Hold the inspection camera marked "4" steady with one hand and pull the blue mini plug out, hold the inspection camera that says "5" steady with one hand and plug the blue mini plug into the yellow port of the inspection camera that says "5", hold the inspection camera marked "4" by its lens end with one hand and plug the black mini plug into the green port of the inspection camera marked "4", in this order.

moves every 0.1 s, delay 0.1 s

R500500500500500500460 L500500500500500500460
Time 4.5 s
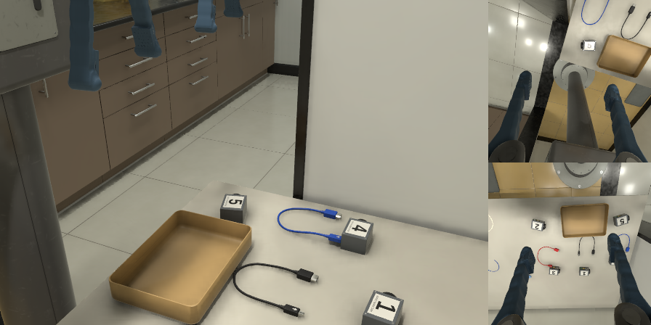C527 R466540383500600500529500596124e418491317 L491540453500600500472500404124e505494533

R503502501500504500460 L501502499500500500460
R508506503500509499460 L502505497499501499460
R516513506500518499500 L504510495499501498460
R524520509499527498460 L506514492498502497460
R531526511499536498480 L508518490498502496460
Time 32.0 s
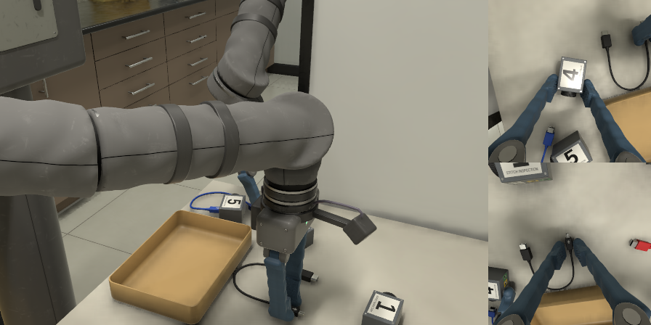C527 R515620373500600500457500410014e441541337 L518618415530590468427500431039e513507499

hold
R500502501500500500490
hold
hold
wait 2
R499502500
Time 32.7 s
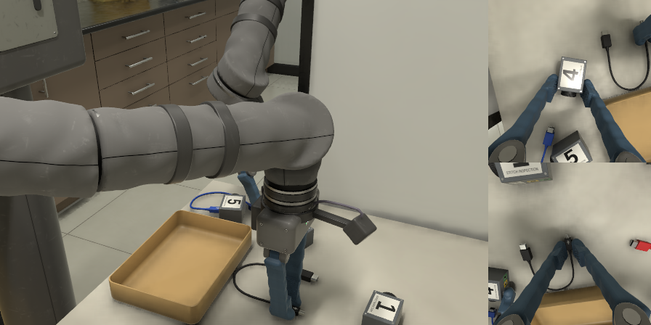C527 R515620373500600500457500410009e441541337 L518618415530590468427500432039e513507499

hold
R499501500
R500497500
R499488501500499500500
R499475503500496500500e501489496
R499470509501487500500
R497475518501474501500
R496486525500463501500
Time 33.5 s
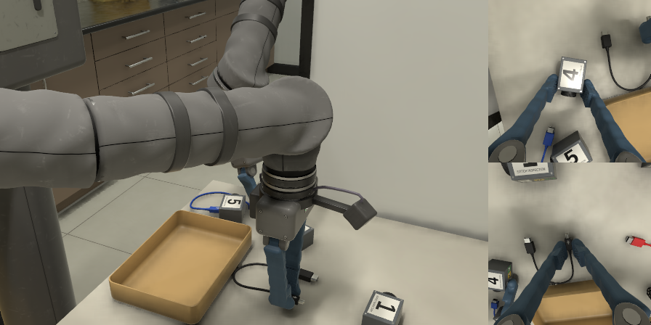C527 R515613374501600500464500407009e441537336 L518618415530590468427500431039e513507499

R495494529500457500500
R495499530500454500500
R494501531500453500500
R494501531500453500500
R494501532501454500500
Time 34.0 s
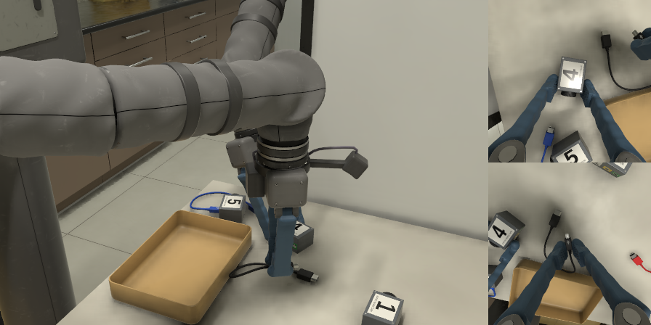C527 R513611386500600500523500403009e445533339 L518618415530590468427500431039e513507499

R497505529501459500500
R502510528501466500500
R506516524500477500500
R508518519500487500500
R508516512
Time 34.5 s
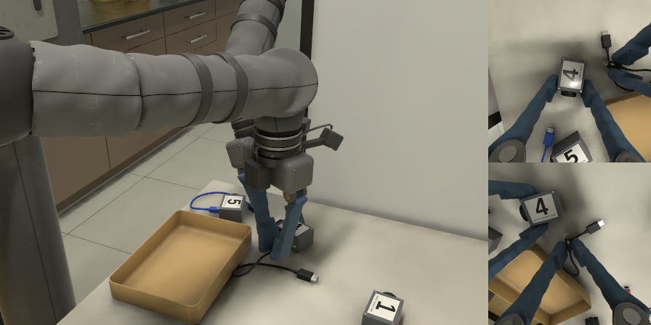C527 R513615397500600500566501425009e450533346 L518618415530590468427500431039e513507499

hold
hold
hold
hold
R502500501500499500500
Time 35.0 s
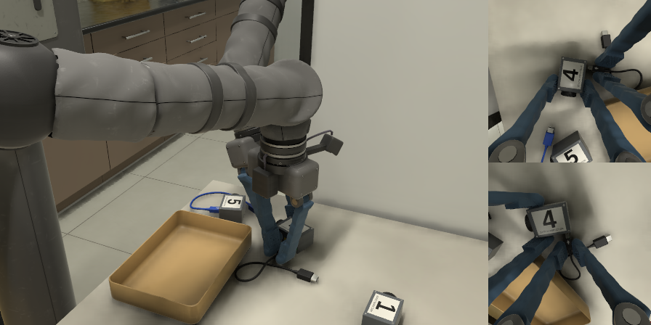C527 R515618399500600500568500427009e451534349 L518618415530590468427500431039e513507499

R503500502
R504500504
R504500504
R504500504500499500500
R504500504500498499500 L500500499
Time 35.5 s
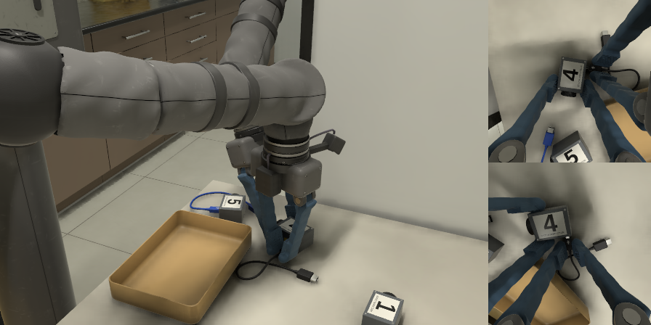C527 R516618400500600500569500428009e451534350 L518618415530590468427500431039e513507499

R505499505 L499500498
R506498506500497499500 L497500497
R507500507 L496500496
R507501507 L495500495
R506500507
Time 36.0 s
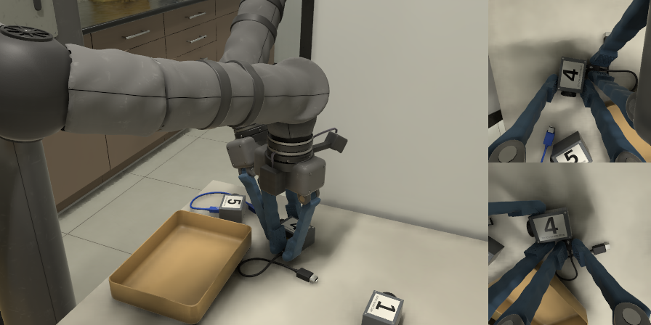C527 R517618401500600500571500429009e453534352 L519618415531590470429501430039e513507499

hold
R501499503 L497500497
R499499501501501500500 L498500498
R498500500 L499500499
R497500499501502500500 L500500500
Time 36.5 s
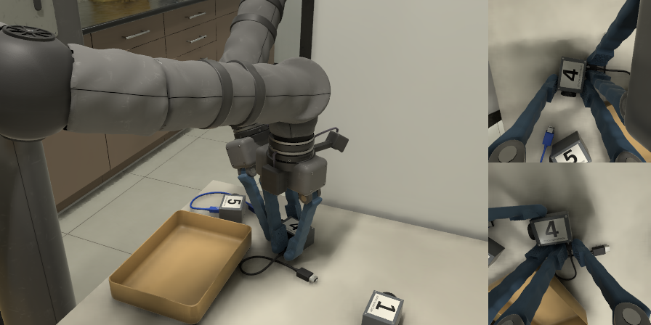C527 R517618401500600500570500429009e453534352 L518618415530590469428500431039e513507499

hold
hold
R499499500500500500500
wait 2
R499500500500500500510 L501500500500499500519
R499500500500500500509
hold
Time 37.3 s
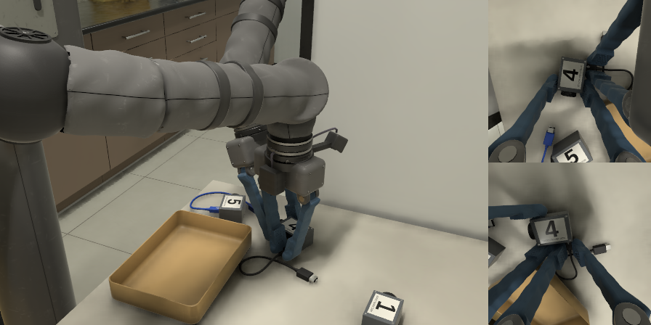C527 R517618401500600500569500428009e452534352 L518617415530590468427500432039e513507500

hold
R500499504
L500499497500500500500
hold
hold
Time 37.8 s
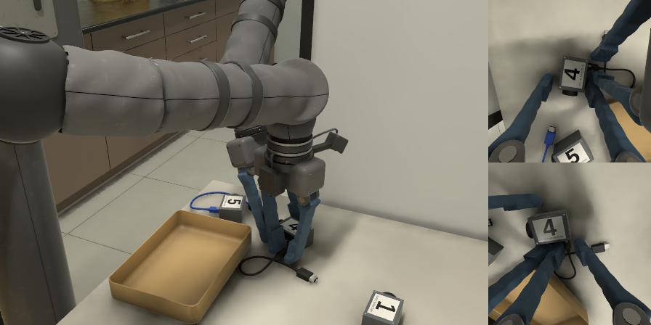C527 R517618401500600500569500428018e452534351 L518618415530590469427500431058e513507500

R499499503 L501498498
R498495502 L501493498
R497488501 L500484499
R496475501e498489493 L499467503
R496466503501500499500 L496453512e494469524
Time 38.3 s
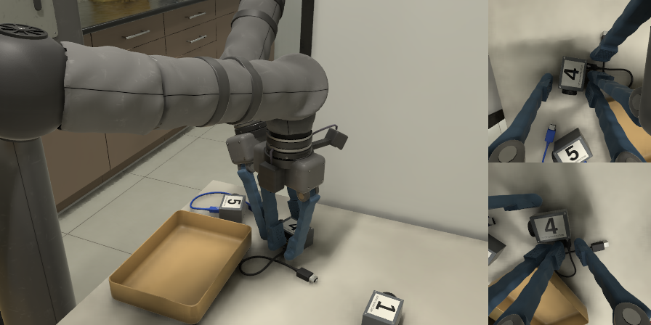C527 R517614401501600500569500428018e452532350 L518614416530590469427500432058e513504500

R502471516503500497500 L490451529e493475547
R510482530504501495500 L484457544e490482561
R514492535505501495500 L482470547e490494561
R513498531504501496500 L485479539e490501552
R508500519 L490488525e493504534
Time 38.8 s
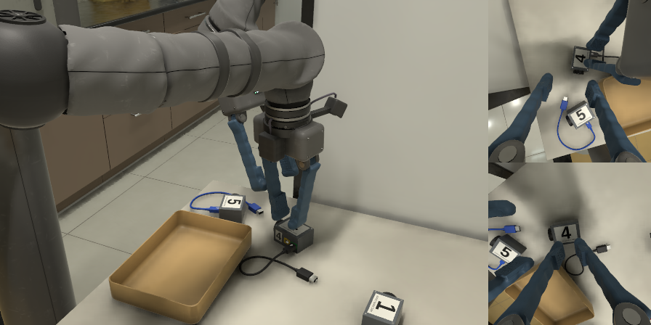C527 R520607410506600505569500427018e453531353 L513598430530590468427500431058e510497521

R504501510502500498500 L495494513
hold
hold
hold
hold
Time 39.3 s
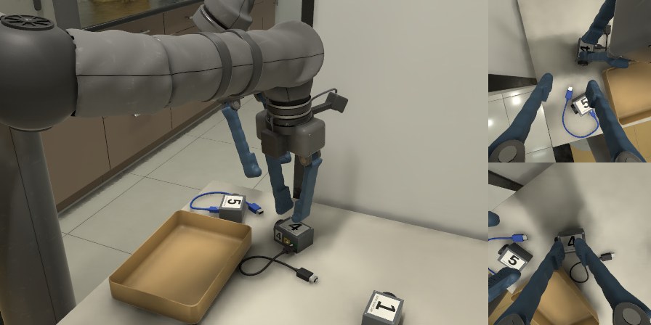C527 R521607413508599507569500427018e453532353 L512597433530590469427500431058e509498525

R500499500500500500540
R500499500500500500540
R500500500500500500540
R500500500500500500540
R500500500500500500540
R500500500500500500537
hold
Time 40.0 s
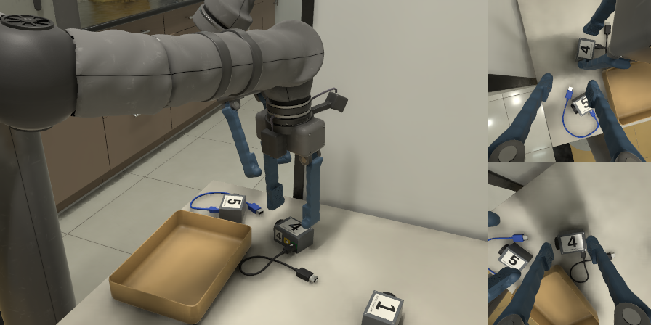C527 R521607413508599507569500427062e453532353 L512597433530590469427500431058e509498525

hold
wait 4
R500502500
R500506500
R500514500500500501500
R501522500
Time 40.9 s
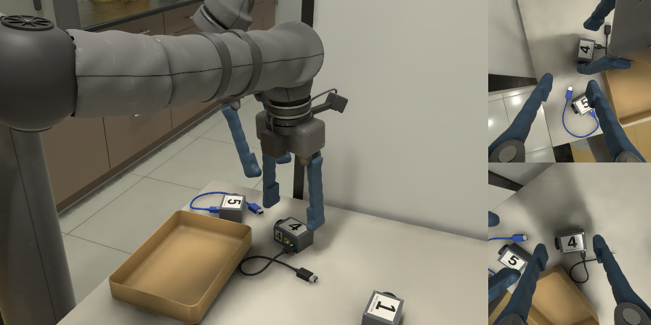C527 R521608413507599507569500427079e453533354 L512597433530590469427500431058e509498525

R501526500
R500525500
R500519500
hold
hold
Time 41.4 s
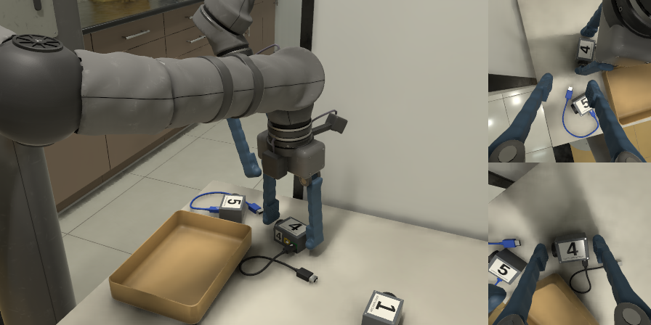C527 R521617413506600507569501427079e453537356 L512597433530590469427500431058e509498525

hold
hold
R500500500500501500460
R500500500500501500460
R500500500500500500460
hold
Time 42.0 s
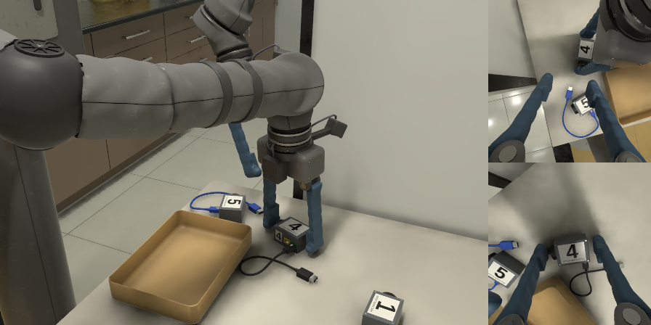C527 R521617413507600507568500427079e453538356 L512597433530590469427500431058e509498525

hold
R500500500500500500460
R500500500500500500490
R500500500500500500490
R500500500500500500490
hold
R500499500
R501497500500502500500
R504494500500506500500
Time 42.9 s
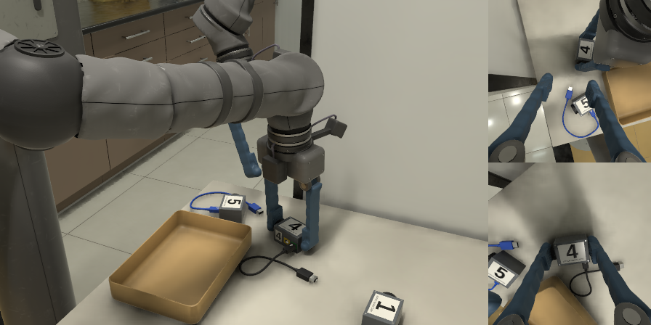C527 R521617413507600507568500427059e453538356 L512597433530590469427500431058e509498525

R511494501500513500500
R518495502500521500500
R523497502500528500500
R526499502499532500500
R527499502499534500500
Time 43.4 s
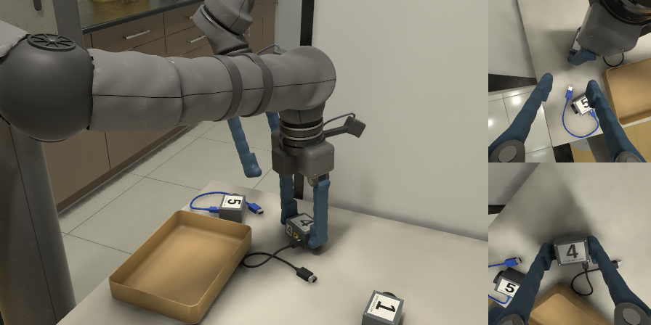C527 R527616413508600505545501411059e456537362 L512597433530590469427500431058e509498525

R528500502499534500500
R527500502500533499500
R525501502500531499500
R519503501500525498500
R514505501499517498500
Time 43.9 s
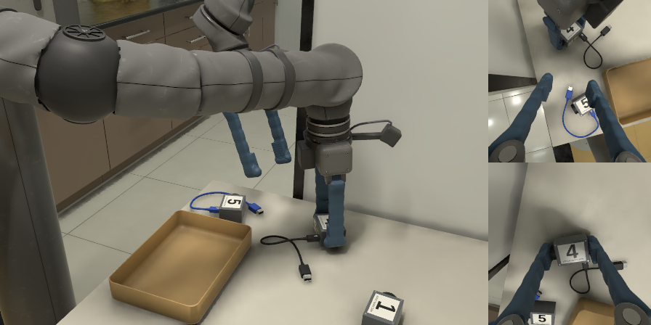C527 R538616414509600501503501400059e459538375 L512597433530590469427500431058e509498525

R508505500499510499500
hold
hold
hold
hold
R500500500501500500519
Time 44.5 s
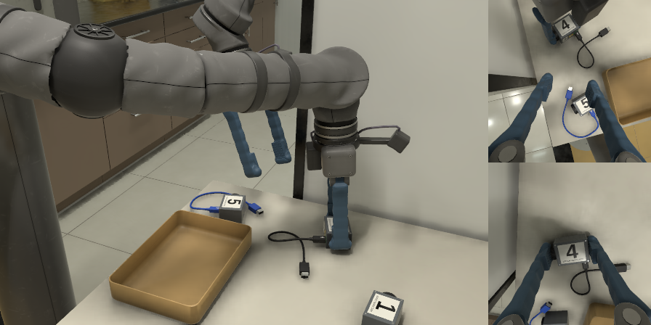C527 R540617414510600499494500400059e460538378 L512597433530590469427500431058e509498525

hold
R500500500
hold
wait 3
R500495500
R500489500
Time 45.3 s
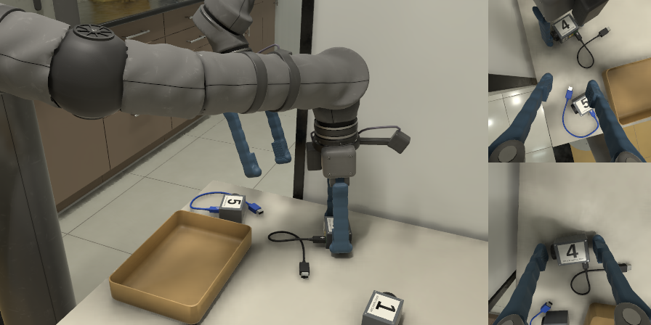C527 R540617414510600500494501400078e459538378 L512597433530590469427500431058e509498525

R500476500
R499466500
R497457498
R494454497e501477482
R494459496
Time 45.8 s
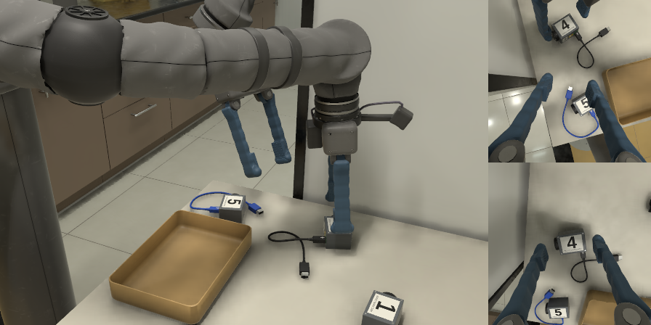C527 R539604414510599500494501400078e460531373 L512597433530590469427500431058e509498525

R494468496
R496481498
hold
hold
hold
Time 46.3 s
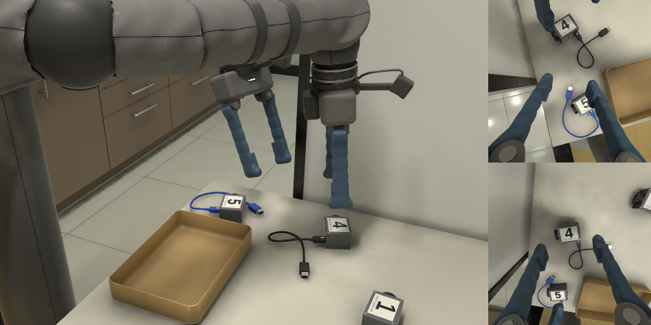C527 R537596413510600500494501400078e460527369 L512597433530590469427500431058e509498525

hold
hold
hold
hold
hold
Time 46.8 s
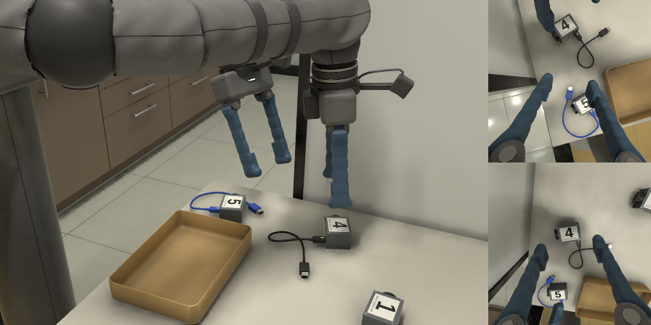C527 R537596413510600500494501400078e460527369 L512597433530590469427500431058e509498525

hold
hold
hold
hold
hold
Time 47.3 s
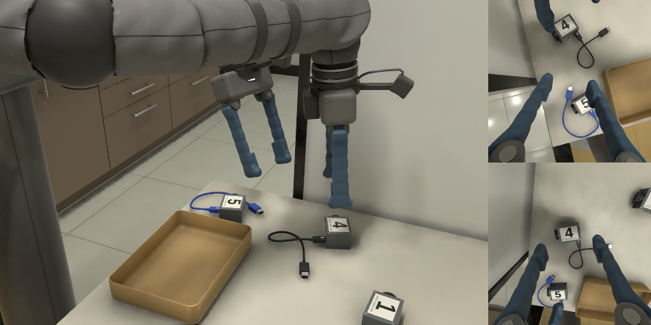C527 R537596413510600500494501400078e460527369 L512597433530590469427500431058e509498525

done
